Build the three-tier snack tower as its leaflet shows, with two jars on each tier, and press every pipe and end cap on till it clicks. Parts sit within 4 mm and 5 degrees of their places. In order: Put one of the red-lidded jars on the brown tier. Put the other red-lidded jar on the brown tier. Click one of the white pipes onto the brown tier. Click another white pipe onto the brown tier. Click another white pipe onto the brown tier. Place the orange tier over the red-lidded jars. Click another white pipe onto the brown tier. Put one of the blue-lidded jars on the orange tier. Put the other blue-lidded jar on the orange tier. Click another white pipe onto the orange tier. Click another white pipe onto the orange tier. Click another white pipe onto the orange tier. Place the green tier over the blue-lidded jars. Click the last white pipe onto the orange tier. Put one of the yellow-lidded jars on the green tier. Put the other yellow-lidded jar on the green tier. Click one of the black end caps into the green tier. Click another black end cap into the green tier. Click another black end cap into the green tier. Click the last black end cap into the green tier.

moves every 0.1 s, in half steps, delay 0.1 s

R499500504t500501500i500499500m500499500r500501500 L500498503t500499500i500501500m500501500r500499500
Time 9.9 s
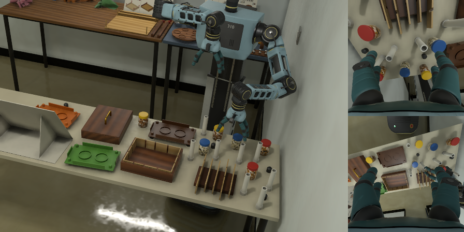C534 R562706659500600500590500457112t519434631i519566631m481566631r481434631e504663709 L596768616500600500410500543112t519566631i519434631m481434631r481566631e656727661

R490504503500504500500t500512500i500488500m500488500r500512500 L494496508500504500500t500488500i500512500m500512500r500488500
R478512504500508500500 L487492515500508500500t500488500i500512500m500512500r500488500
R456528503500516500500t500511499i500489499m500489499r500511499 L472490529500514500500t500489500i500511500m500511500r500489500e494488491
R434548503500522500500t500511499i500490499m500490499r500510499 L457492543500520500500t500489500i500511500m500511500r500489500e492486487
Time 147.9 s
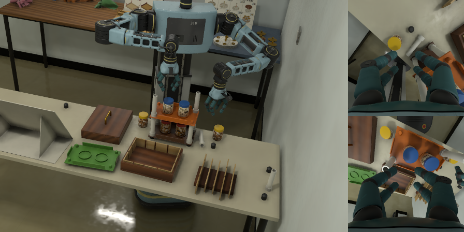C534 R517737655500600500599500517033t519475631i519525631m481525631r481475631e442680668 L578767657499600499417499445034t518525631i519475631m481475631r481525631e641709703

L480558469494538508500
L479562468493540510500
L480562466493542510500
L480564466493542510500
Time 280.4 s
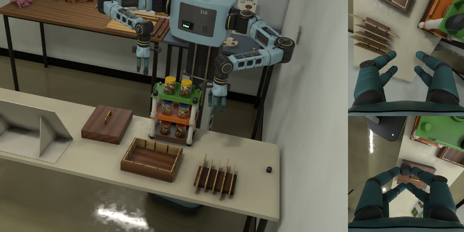C534 R487734686499600501506501400019t519482631i519518631m481507627r481493627e433672740 L574742624500600501479499598038t519527631i519473631m481473631r481527631e643678657

R587510466498532499500 L577534459500452500500
R562522478498528499500 L578536462500452500500
R535524488498522499500 L580536466498452499500
L579536470498454499500
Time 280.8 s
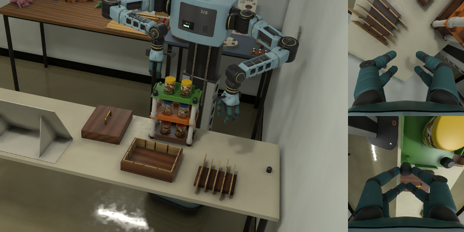C534 R502734679499600501488501401019t519482631i519518631m481507627r481493627e441672725 L587748616499600501453498588038t519527631i519473631m481473631r481527631e648679661

L580536473498452499500
L580538476498452499500
R499502502498500499500 L581540479498452499500
R499500502 L581542481500454497500
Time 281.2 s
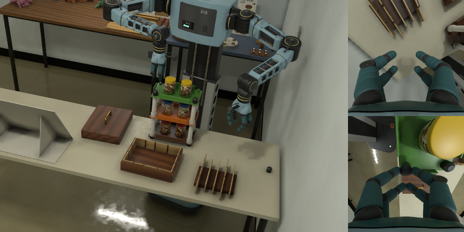C534 R504736679500600501482501402019t519482631i519518631m481507627r481493627e442674723 L600755611499600501431499572038t519527631i519473631m481473631r481527631e652679664

L582544484500454500500
L582546487500452500500
L582546491498452499500
L579548495498452499500
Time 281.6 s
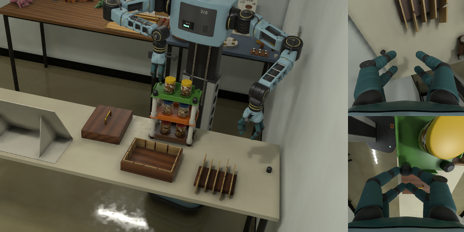C534 R504736679500600500482500402019t519482631i519518631m481507627r481493627e442674723 L614762608499600501414499551038t519527631i519473631m481473631r481527631e655680667

L578550496498452499500
L577552498498452499500
L574556503498452499500
L571560506500454497500
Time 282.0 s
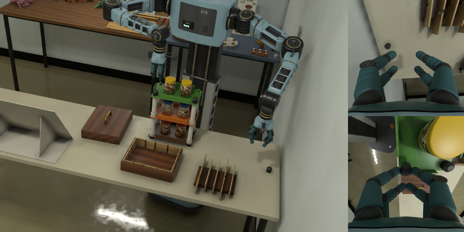C534 R504736679500600500482500402019t519482631i519518631m481507627r481493627e442674723 L629772606499600501403499522038t519527631i519473631m481473631r481527631e656682669

L566564507500454497500
L560568508498452499500
L549572510498452499500
L539574510498452499500
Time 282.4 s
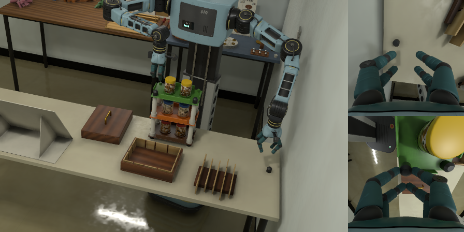C534 R504736679500600500482500402019t519482631i519518631m481507627r481493627e442674723 L640783607499600501400499495038t519527631i519473631m481473631r481527631e655686669

L526566508498456499500
L515552506498462499500e476526486
L507534505500472500500
hold
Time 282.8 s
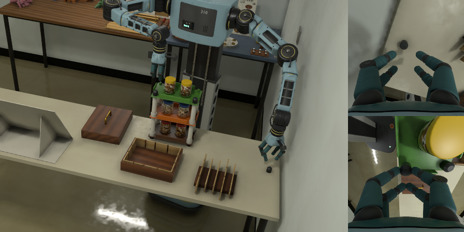C534 R504736679500600500482500402019t519482631i519518631m481507627r481493627e442674723 L644793608499600501404500473038t519527631i519473631m481473631r481527631e652690668

hold
hold
L499498504498500499500
hold
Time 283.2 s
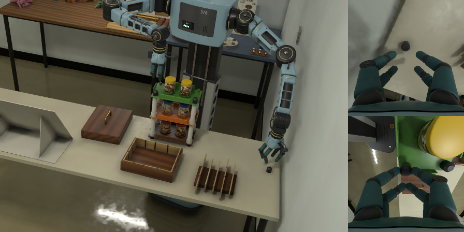C534 R504736679500600500482500402019t519482631i519518631m481507627r481493627e442674723 L645796608499600501406500467038t519527631i519473631m481473631r481527631e651691667

hold
L499498502
hold
hold
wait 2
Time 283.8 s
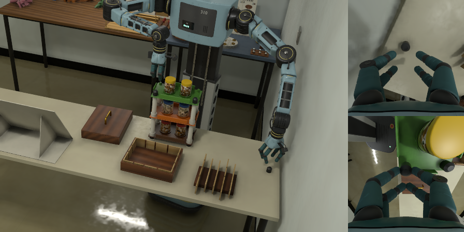C534 R504736679500600500482500402019t519482631i519518631m481507627r481493627e442674723 L645796608500600500406500467038t519527631i519473631m481473631r481527631e651691667

R497500505 L498496503
L497496505
hold
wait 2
L500508503
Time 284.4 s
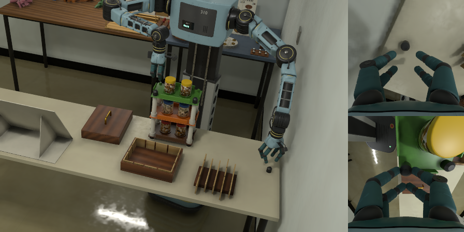C534 R504737679500600500482500402019t519482631i519518631m481507627r481493627e442674724 L644795608500600500406500467038t519527631i519473631m481473631r481527631e651691667

L502522504
L501540506
L501554506
Rt499510496i501486495 L500552503
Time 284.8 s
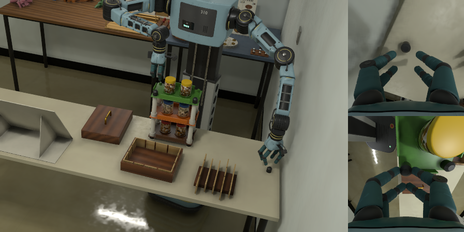C534 R504737679500600500482500402019t519482631i519518631m481507627r481493627e442674723 L645800609499600501406500467038t519527631i519473631m481473631r481527631e649693666

L499544502t500494500i500507500m500506500r500495500
L499528502t500488500i500513500m500512500r500488500
L498518503t500488500m500512500
Lt500498499i500505498m500504499r500496499
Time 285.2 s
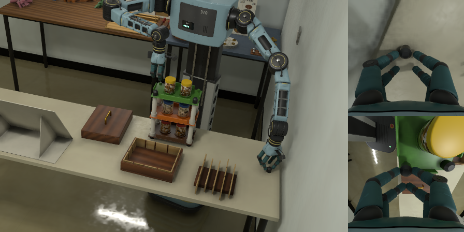C534 R504737679500600500482500402019t518483630i519518631m481507627r481493627e442674723 L645807608499600501406500467021t519518631i519481632m481482631r481518631e643700665

Lt500496498i500509496m500507497r500494497
Lt500492496i500514494m500510495r500490495
Lt500491497i500514495m500511496r500489496
Lt500491497i500514495m500508497
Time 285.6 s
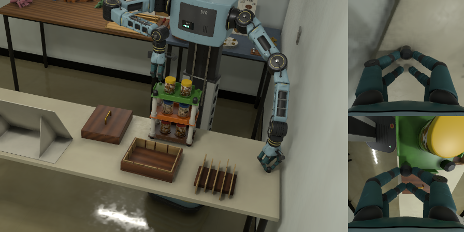C534 R504737679500600500482500402019t518483630i519518631m481507627r481493627e442674723 L645808609500600500406500467020t519518630i519482630m481490628r481511628e643701665

hold
hold
L499484502
L499466502t500494498i500509497m500497501r500503501
L491436499t500495499i500508498m500496502r500504502
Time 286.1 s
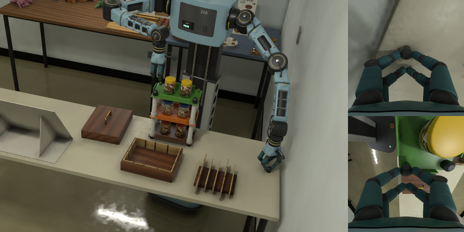C534 R504737679500600500482500402019t518483630i519518631m481507627r481493627e442674723 L645806609500600500406500467020t519518630i519482630m481493627r481508627e644699665

L480414498t500497500i500506499m500494503r500506503
L457398495500502500500t500496499i500508498m500497501r500503501
L437394492500504500500t500494499i500510497m500501500r500499500
L418396491500508500500t500493498i500511497m500503499r500497499
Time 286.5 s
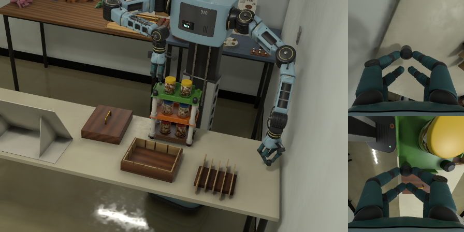C534 R504737679500600500482500402019t518483630i519518631m481507627r481493627e442674724 L639792607500600500405500468020t519519631i519482631m481489629r481512629e652689667

L407402493500510500500t500492497i500512495m500504498r500496498
L399408498502512501500t500491497i500514495m500505498r500495498
L396412503502514501500
L392414508502514501500
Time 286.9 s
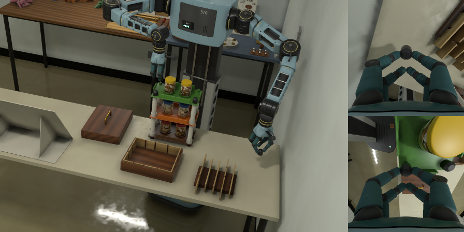C534 R504737679500600500482500402019t518483630i519518631m481507627r481493627e442674723 L626778606500600500404500472019t519518630i519482631m481493627r481508627e654684667

L390416514502514501500
L390418521500512500500
Rt501509497i499485495 L391420526500512500500e480482479
Ri499485495 L393422535500512500500
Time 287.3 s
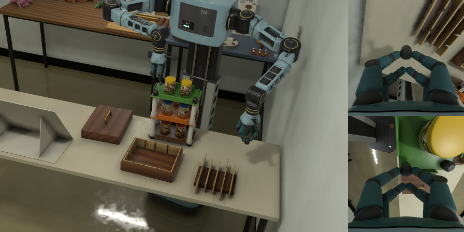C534 R504737679500600500482500402019t518483630i519518631m481507627r481493627e442674723 L608765608500600499402500480019t519518630i519482631m481493627r481507627e652682665

Ri498485494 L395422541502514501500
Ri498485494 L397424550503514500500
Ri498485494 L401426558503514500500
Ri498485494 L404428567502512501500
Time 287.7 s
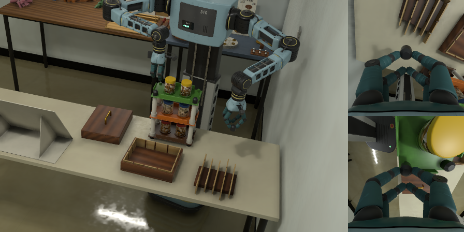C534 R504737679500600500482500402019t519483630i519518631m481507627r481493627e442674723 L591752614500600500401500487019t519518630i519482631m481493627r481507627e650679662

Ri498485494 L410428573502512501500
Ri498485494 L415432582502512501500
Ri498485494 L420434590500514500500
Ri498485494 L425438597500514500500
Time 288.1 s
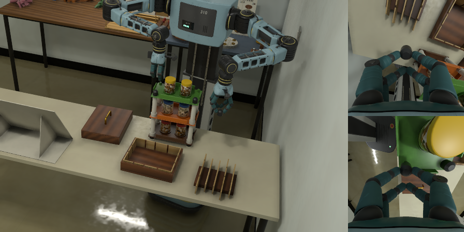C534 R504737679500600500482500402019t519483630i519518631m481507627r481493627e442674723 L576740626500600499400500494019t519518630i519482631m481493627r481507627e646677659

Ri498485494 L432440604503514500500e469484478
Ri498485494 L439444608503512500500e464484478
Ri498485495 L446448616503512500500e464480478
Ri498485495 L452454620502512501500e463484479
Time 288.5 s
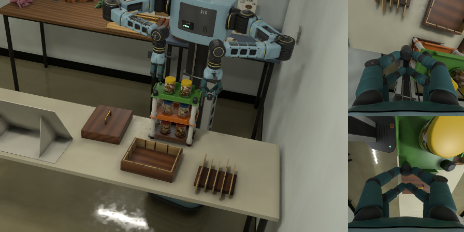C534 R504737679500600500482500402019t519483630i519518631m481507627r481493627e442674723 L565731643500600499400500502019t519518630i519482631m481493627r481507627e641675656

Ri498485494 L461460626503514500500e462488478
Ri498485494 L470472630503514500500
Ri498485494 L477488628503514500500
Ri498485494 L486524600503512500500
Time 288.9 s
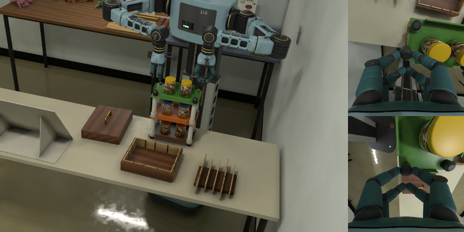C534 R504737679500600500482500402019t519483630i519518631m481507627r481493627e442674723 L558725663500600499400500509019t519518630i519482631m481493627r481507627e635672652

Ri498485494 L493556566503512500500
Ri498485494 L498568535503512500500
Ri498485494 L501560516502510501500
Ri498485494 L501536506
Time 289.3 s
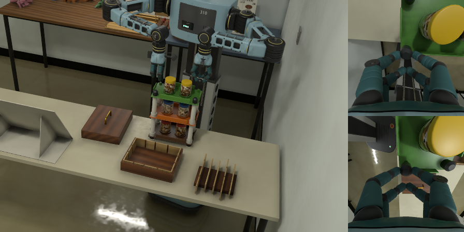C534 R503737679500600500482500402019t519483630i519518631m481507627r481493627e442674723 L557733673501600500401501516019t519518630i519482631m481493627r481507627e629676650

Ri498485494 L502518504
Ri498485494 Lt500493498i500512496m500499500r500501500
Ri498485494 Lt500496499i500508498m500495502r500505502
Ri498485494 Lt500497499i500506498m500494502r500506502
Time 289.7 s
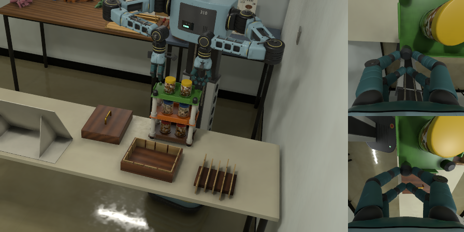C534 R504737679500600500482500402019t519483630i519518631m481507627r481493627e442674723 L557736674500600500402500518019t519518630i519482631m481493627r481508627e630678651

Ri498485494
Ri498485494
Ri498485494
Ri498485494
Ri498485494 L502500501
Ri498485494
Ri498485494
Ri498485494
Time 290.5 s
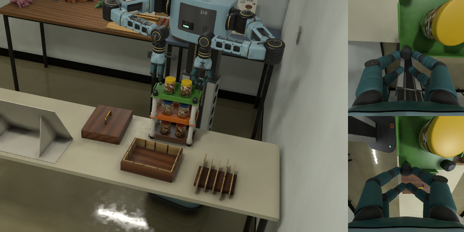C534 R504737679500600500482500402019t519483630i519518631m481507627r481493627e442674723 L557736673500600500402500518020t519519631i519482631m481488629r481513629e630678651

Ri498485494
Ri498485494
R499502504t500513495i498478491m500491496r500508496 L500500503t500493498i500511496m500504498r500496498
R501504506t500516493i498474488m500488493r500512493 L499504504t500490496i500516494m500509496r500491496
R501510506t500517493i498473487m500487493r500513493 L499510504
R501514506i498473488 L499516504t500489497i500516494m500507498r500493498
R500518503i498472487 L500520503t500490497m500504499r500496499
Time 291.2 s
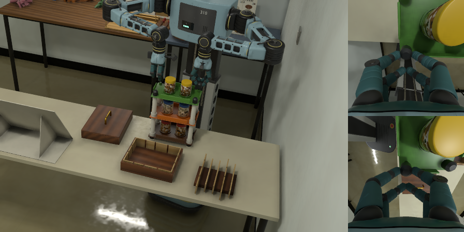C534 R504738679500600500482500402018t519483630i519518631m481505627r481494626e442675724 L557737674500600500402500518019t519518630i519482631m481494626r481507626e630679651

R500520503i498472487 L500522503m500503499r500497499
R500518503i498472487 L500518503
Ri498473487
Ri498473488 Lt500491498i500515495m500502500r500498500
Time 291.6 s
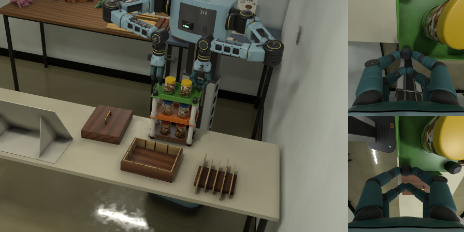C534 R504741679500600500482500402018t519483630i519518631m481505627r481494626e442676724 L557740674500600500402500518019t519518630i519482631m481494627r481507627e630680651

Ri498473488 Lr500499500
Ri498473487 Li500514495m500501500
Ri498472487 Lt500492497
R500502503t500516494i498473487 L502502501i500512496m500499500r500501500
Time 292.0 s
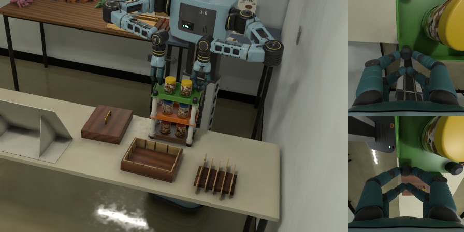C534 R504741679500600500482500402018t519483630i519518631m481505627r481494626e442676724 L557741674500600500402500518019t519518631i519482631m481494628r481507627e630680651

R499510502i498473487 L502510501t500493498
R500522503i498473487e502500497 L500522503i500511496
R500526503i498473487e502502497 L500526503i500512496
R500524503i498473487r500512494e501504498 L500524503
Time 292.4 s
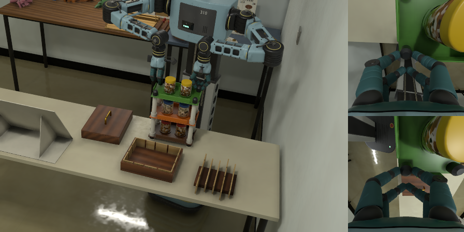C534 R504743679500600500482500402018t519483630i519518631m481505627r481494626e442677724 L557742674500600500402500518020t519518631i519482631m481493628r481508628e630681651

R499522502i498473488e505510496 L502520501t500491497i500514495m500502499r500497499
Ri498473488e504512498 Lt500490496i500516494m500505498r500495498
Rt499517493r500513493 L500510500t500488496i500518494m500507497r500493497
Lt500487495i500520492m500509496r500491496
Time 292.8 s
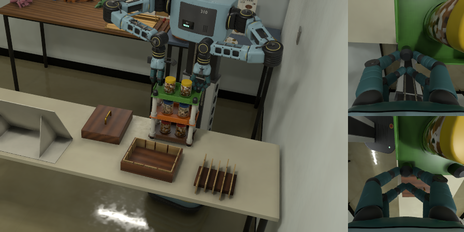C534 R504744680501600499482500402018t519484630i519517630m481505627r481494627e442677724 L557745674500600499402500518018t519517630i519483630m481493627r481507627e629682651

Lt500485494i500524490m500511494r500488494
Rt500518493i500472486m500486492r500514492 Lt500484493i500525489m500512493r500488493
Ri500471486m500485492r500515492
L500512500t500484494m500512493
Ri500470486 Li500526488m500513493r500487493
Lt500483493i500527487m500514492
Lr500486492
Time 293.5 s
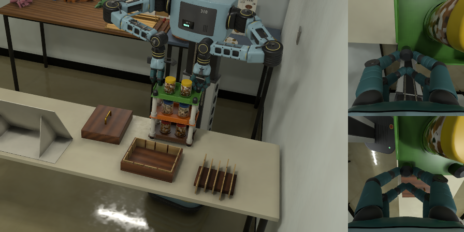C534 R504744680501600499482500402017t519484629i519518630m481505627r481494627e442677724 L557745674500600499402500518017t519517630i519484630m481495627r481506627e629682651

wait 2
R499506502t500516495i500474489m500489494r500511494 L500502500t500485495i500523490m500511494r500490495
R499496502t500514496i500477491m500491496r500509496 L500494500t500487496i500521492m500508496r500492496
R500490500t500513497i500479492m500493497r500507497 L500488500t500488496i500519493m500506497r500494497
R500484500t500512496i500480492m500494497r500506497 L500482500t500489496i500517493m500505497r500495497
Rt500511496i500480492m500495497r500505497 L500484503t500489496i500516494m500504498r500496498
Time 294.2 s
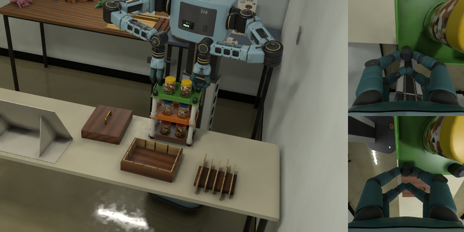C534 R504743679501600500482500402019t519484631i519519631m481506627r481494627e442677724 L557744673500600500402500518018t518517630i519484631m481494627r481506627e630681651

Ri500481493m500496498r500504498 Lt500490496r500497498
Rt500510496 Lt500490497i500515495m500503499r500497499
Ri500481493m500496498
R500498503t500509497r500503498 Li500514495r500497499
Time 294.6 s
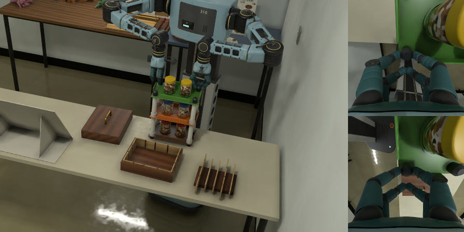C534 R504742679500600500482500402019t519484630i519519632m481506627r481494627e442676723 L557742674500600500402500518018t518518631i519484631m481494627r481507627e630681651

hold
Lm500503499
R500500503i500482493m500497499r500503499 L500500503t500490497r500498499
R500508503 L500508503m500502499
R500516503t500506498i500486495m500498499 L500516503t500493497i500510496
R500516503t500502500i500495499m500499500r500501500 L500516503t500498499i500503499m500501500r500499500
Rt500499500i500501500m500501500r500499500 Lt500501500i500499500m500499500r500501500
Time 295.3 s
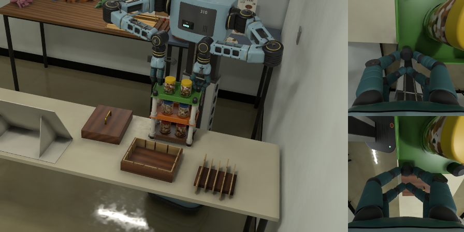C534 R504743679500600500482500402019t519484630i519519632m481506627r481493627e442677723 L557744674500600500402500518018t518518631i519483631m481494627r481507627e630682651

Rt500497500i500504500m500503500r500497500 Lt500503500i500497500m500497500r500503500
Rt500495500i500505500m500505500r500495500 Lt500505500i500495500m500495500r500505500
Rt500492500i500507499m500513502r500488502 Lt500508500i500493500m500487502r500512502
R500500503t500495501i500503500m500514503r500487503 Lt500504500m500486503r500513503
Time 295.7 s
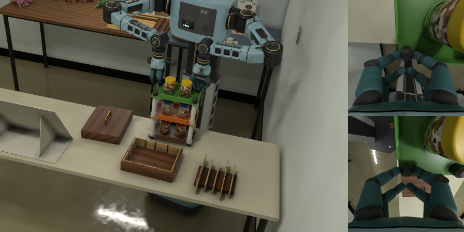C534 R504744679500600500482500402028t519479631i519523632m481510628r481489627e442677723 L557745673500600500402500518026t518522631i519479631m481490628r481511627e630682651

Rm500512503r500489503 Li500497500m500488503r500511503
Rt500499500i500499500r500493502 L500498503r500507502
R500496503m500504501r500496501 L500492503m500496501r500504501
R499490502 L500484503
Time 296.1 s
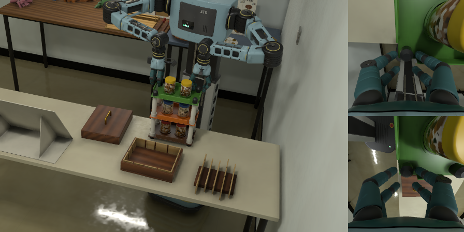C534 R504744680500600500482500402034t519475631i519526632m481522631r481478630e442677723 L557745674500600500402500518034t518525631i519475631m481478631r481522630e630682651

R500478500m500502500r500498500 L500472503
R500464503 L500462503m500499500r500501500
R498444510 L502442501
R490428522 L500424503
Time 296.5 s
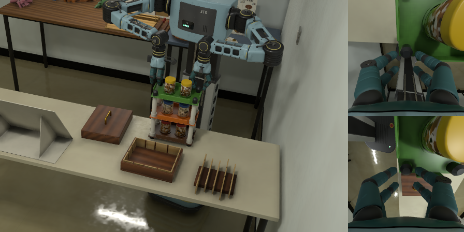C534 R503740679500600500482500402034t519475631i519525631m481525631r481475631e442675724 L557740674500600500402500518034t518525631i519475631m481476631r481524631e630679651

R476418542 L500404503
R463420560e465460561 L500394503e496470495
R455428571e473472545 L500392503e495448497
R454438573e468472578 L500398503
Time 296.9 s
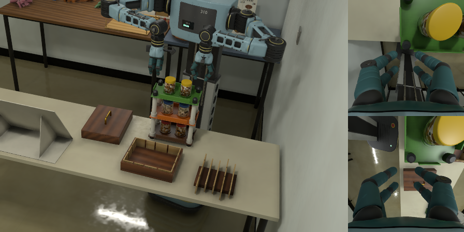C534 R500729684500600499482500402034t519475631i519525631m481525631r481475631e438671729 L557727673499600500402499518034t518525631i519475631m481475631r481525631e630675650

R462458561 L500418503
R470478547 L499440502
R483492527 L500464503
hold
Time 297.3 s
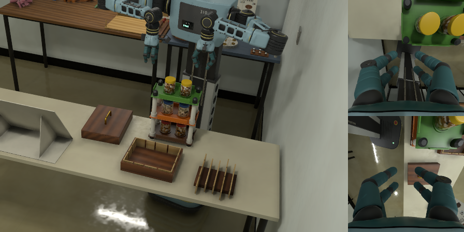C534 R493721695500600499482499402034t519475631i519525631m481525631r481475631e433667743 L557712674499600500402500518034t518525631i519475631m481475631r481525631e629667650

hold
hold
L502500501
hold
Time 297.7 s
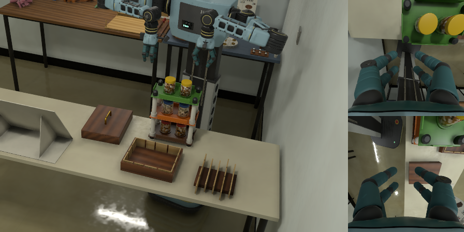C534 R492721696500600500482500402034t519475631i519525631m481525631r481475631e432667743 L557710674500600500402500518034t518525631i519475631m481475631r481525631e629667650

hold
hold
hold
hold
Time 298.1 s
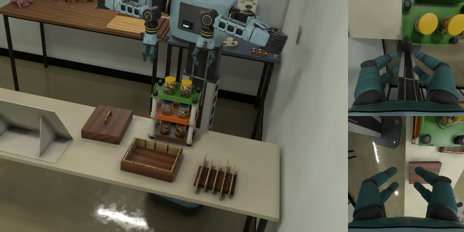C534 R492721696500600500482500402034t519475631i519525631m481525631r481475631e432667743 L557710674500600500402500518034t518525631i519475631m481475631r481525631e629667650

hold
hold
hold
hold
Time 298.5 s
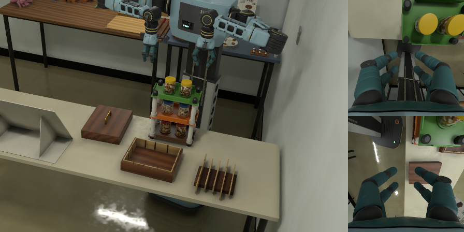C534 R492721696500600500482500402034t519475631i519525631m481525631r481475631e432667743 L557710674500600500402500518034t518525631i519475631m481475631r481525631e629667650

done
